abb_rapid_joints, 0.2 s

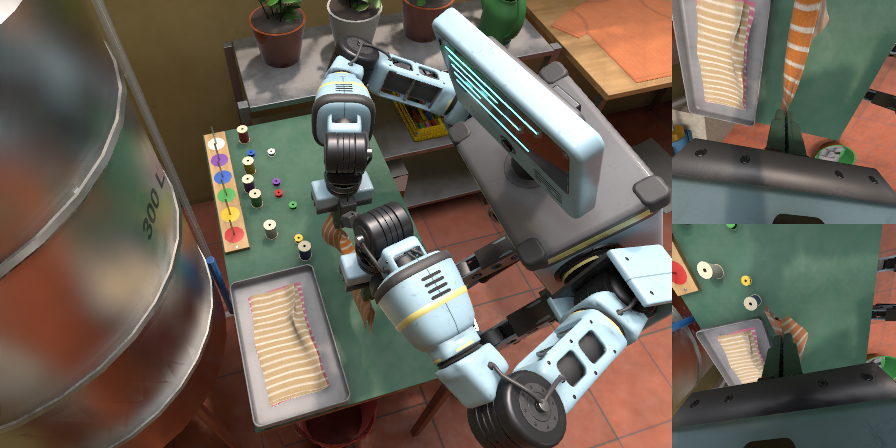R joints 144 25 -88 99 -73 97 -15, 487 -77 177, 4 0 -100, -100 -1 -4, 2. L joints 141 28 -82 102 105 -102 -13, 482 101 186, 5 1 -100, -100 -1 -5, 2. Torso joints 296. Base. Camera 647 458 983, -15 -54 -82, -96 27 0
T_ROB_R: MoveAbsJ [143.6,24.6,-87.8,99.0,-72.9,96.9,-14.7], vmax, fine, tool0;
T_ROB_R: g_MoveTo 2.1;
T_ROB_L: MoveAbsJ [140.6,28.3,-82.1,102.2,104.9,-101.6,-13.5], vmax, fine, tool0;
T_ROB_L: g_MoveTo 1.8;
Set_torso [296.1];
Set_base [0.0,0.0,0.0];

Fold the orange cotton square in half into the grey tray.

T_ROB_R: g_MoveTo 4.3;
T_ROB_L: MoveAbsJ [140.6,28.3,-82.1,102.2,104.9,-101.6,-13.4], vmax, fine, tool0;
T_ROB_L: g_MoveTo 0.0;
